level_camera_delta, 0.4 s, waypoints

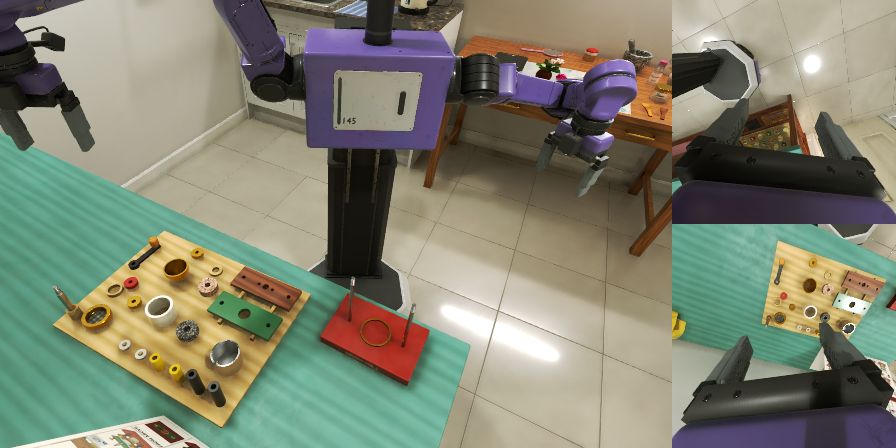R -468 354 563, 0 100 0, 100 0 0, 94. L 511 502 686, 0 100 0, 50 0 -87, 94. Base. Camera 1553, 1 69 72, 100 -2 0

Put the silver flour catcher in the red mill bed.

R518522500507474501500 L500500500500500500500 B500500500
